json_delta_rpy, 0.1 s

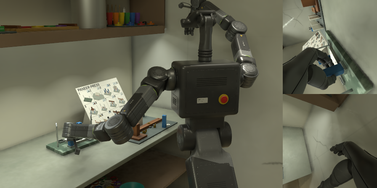R 564 -114 1408, 0 0 -100, 100 0 0, 96, tips 15 -12 123, 21 106 124, 4 106 125, -13 107 122, -28 104 102. L 213 641 887, 71 49 -50, -55 83 4, 19, tips 14 -30 124, 23 -65 125, 6 -63 125, -11 -43 56, -22 -42 51. Base. Camera -1399 559 1515, 96 -18 -24, -18 -98 -1

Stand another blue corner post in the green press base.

{"left": {"grip": 0.04, "thumb": {"thumb_x": -0.5, "thumb_y": 3.4, "thumb_z": 1.0}, "index": {"index_x": 0.5, "index_y": -2.2, "index_z": 0.8}, "middle": {"middle_x": 0.1, "middle_y": -1.2, "middle_z": 0.4}}}
